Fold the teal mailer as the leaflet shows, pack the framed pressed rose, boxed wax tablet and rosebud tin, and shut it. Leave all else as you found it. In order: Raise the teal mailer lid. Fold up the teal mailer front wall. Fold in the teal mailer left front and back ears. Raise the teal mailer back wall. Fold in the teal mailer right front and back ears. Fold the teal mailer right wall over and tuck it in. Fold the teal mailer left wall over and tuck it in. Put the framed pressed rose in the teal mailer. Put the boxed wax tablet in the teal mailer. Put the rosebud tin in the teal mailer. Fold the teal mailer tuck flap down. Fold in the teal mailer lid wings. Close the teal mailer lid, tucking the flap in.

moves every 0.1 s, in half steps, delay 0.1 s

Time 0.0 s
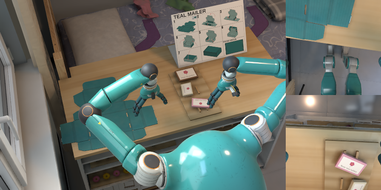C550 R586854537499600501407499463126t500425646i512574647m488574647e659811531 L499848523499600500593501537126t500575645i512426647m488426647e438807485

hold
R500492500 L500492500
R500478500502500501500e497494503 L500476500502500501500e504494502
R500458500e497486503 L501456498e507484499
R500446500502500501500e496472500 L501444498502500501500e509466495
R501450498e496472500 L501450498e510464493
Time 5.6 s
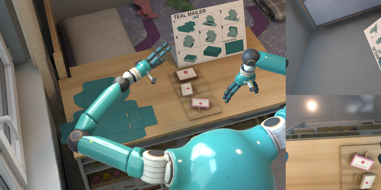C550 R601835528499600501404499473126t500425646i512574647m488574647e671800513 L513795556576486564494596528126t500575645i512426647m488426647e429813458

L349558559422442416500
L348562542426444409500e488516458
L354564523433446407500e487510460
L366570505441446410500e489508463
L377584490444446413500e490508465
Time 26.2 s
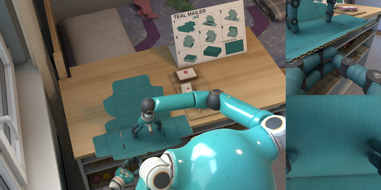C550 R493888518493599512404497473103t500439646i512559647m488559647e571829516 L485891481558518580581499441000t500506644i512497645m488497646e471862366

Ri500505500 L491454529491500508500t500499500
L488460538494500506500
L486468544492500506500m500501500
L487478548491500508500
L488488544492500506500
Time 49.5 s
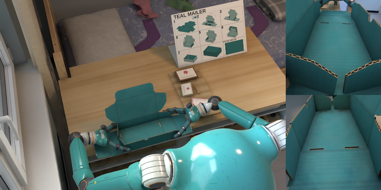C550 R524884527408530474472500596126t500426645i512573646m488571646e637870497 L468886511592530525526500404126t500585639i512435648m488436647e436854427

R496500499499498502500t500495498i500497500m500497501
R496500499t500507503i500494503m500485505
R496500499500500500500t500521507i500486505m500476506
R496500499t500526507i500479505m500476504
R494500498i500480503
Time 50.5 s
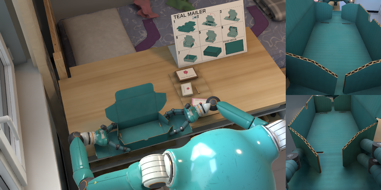C550 R522884526408530473472500596081t500447650i512547649m488544649e636870497 L468886511592530525526500403126t500585639i512435648m488436647e436854427

R492500498t500500497m500500498
R490500497t500503498i500495499m500497499
R490500497t500505499i500493499m500495499
Rt500507499m500495499
R490498497t500507499i500493499m500495499
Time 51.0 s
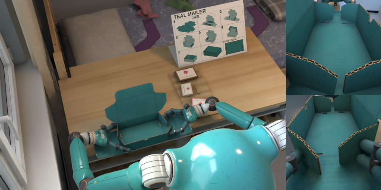C550 R520884526408530473472500596078t500448646i512545647m488541647e635871497 L467886511592530525526500404126t500585639i512435648m488436647e436854427

R481496494t500507500m500496500
R471496491t500506500i500493500m500496500
R462498488t500506500i500495500m500501500
R457498484t500507499m500501500
R450498480t500508500i500495501m500501500 Lt500470511i500506502m500524502
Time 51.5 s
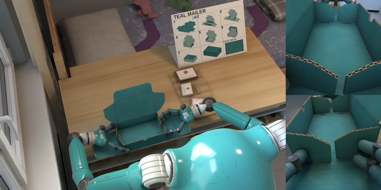C550 R516884525408530474473500596069t500454645i512543646m488537646e632871498 L466886510592531526527500404126t500586639i512435648m488436647e436854426

R444496478t500506500i500496501m500501500
R440496477t500504500i500497501m500503500
R439496474t500502501
R444496472i500496502m500503500
R450496472t500498501i500495502m500503500
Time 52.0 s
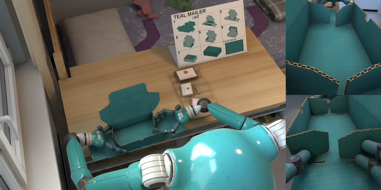C550 R508883523408529473472500596065t500460645i512544645m488540646e627871499 L465886510592531524525499403126t500584639i512431647m488434646e436853427

hold
hold
R496502494
Ri500503500
R501502496t500501500i500493500m500489500 Lt500481508i500506502m500517503
R516502501t500509499i500487499m500483499 Lt500496502i500501500m500504501
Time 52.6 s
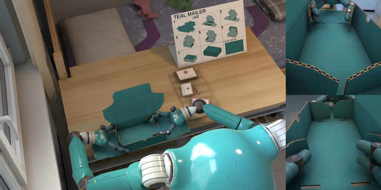C550 R505883521409530472471500596064t500460645i512540646m488542646e622871499 L467886510593531522523499403126t500584639i512432647m488434646e436854428

R534502507t500516497i500482497m500479497 Lt500501500i500499500m500499500
R548502513t500517497i500483497m500481497 Lt500502500i500498500m500497500
R555500518t500516496i500484497m500484497 Lt500502499i500497500m500497500
R565500521t500514497i500486498m500486498 Lt500501499i500495499m500494500
R573496515506498502500t500512497i500487498m500487498 Lt500502498i500489495m500487496
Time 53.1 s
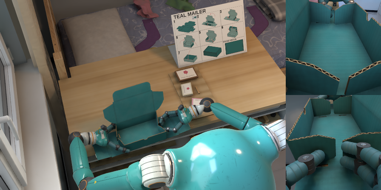C550 R516883524408530473472500596017t500481641i512517643m488514643e630871498 L468887511592531524526499403126t500590637i512427646m488430646e436854427

R582484501519496506500t500492505i500507504m500507504 Lt500498501i500489495
R562482490521496507500t500492505i500507504m500508504 Lt500496503i500491495
Rt500502501i500500501m500501501 Lt500493504i500495497
R503498499t500500501i500501501m500503501 Lt500493504
Rt500502500i500498500m500499500 Li500502501m500501501
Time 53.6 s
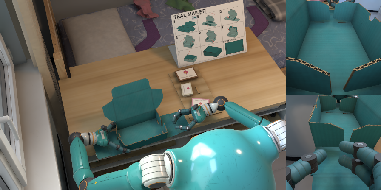C550 R530881524408530475470488595014t500483644i512515645m488513645e643870494 L468887511592531525526500404126t500587638i512413639m488418642e437854427

Rt500497501i500503501m500504501 Lt500495503i500511505m500505502
R497500501t500499501 Lt500489506i500518508m500511505
R475508507489502496500t500499501 L500498500t500481508i500521509m500517506
R455514511481502494500 L502498501t500484506i500513505m500513504
R491500501496500499500 Lt500486506i500510505m500511505
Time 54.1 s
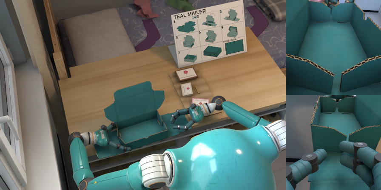C550 R526882525408530474471494595018t500482645i512517646m488517646e641870495 L468886511592531525526499404126t500578643i512426645m488427646e437854427

R550484487523496505500 Lt500492504i500505503m500506503
R584484468548494513500 Lt500495503i500503502m500504502
R584490453562492518500 Lt500496502i500503501m500504501
R580504448570490516500 L500500500t500496502i500502501m500503501
R573514450573492515500 Lt500497501i500501501m500502501
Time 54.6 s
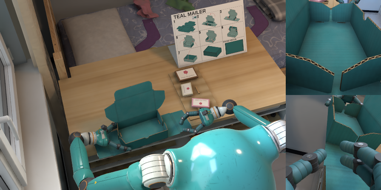C550 R541879518407530480469459586018t500482645i512517646m488517646e652870486 L468886511592531525526499404126t500580642i512424645m488427646e437854427

R553522458572492517500
R536530467573488515500 Lt500498501m500501501
R518552476575486514500 Li500502501
R507580485578484512500 Lm500501501
R502594488574486511500 Li500501500
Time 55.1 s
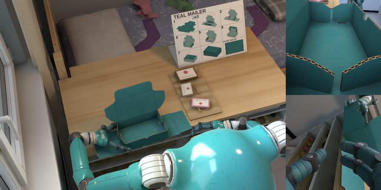C550 R551889510404527492472411536018t500482645i512517646m488517646e663872465 L468886511592531525526499404126t500581642i512422645m488425646e437854426

R499588491564488510500
R500558494541492505500 Lt500498501
R501522498516496501500
Lm500501500
hold
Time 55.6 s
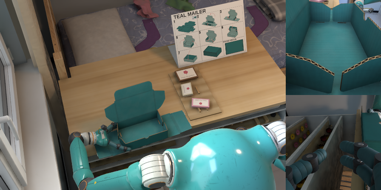C550 R551904509403524494476403498018t500482645i512517646m488517646e656878455 L468886511592531525526499404126t500581642i512423645m488424646e436854427

hold
hold
hold
L501500498
hold
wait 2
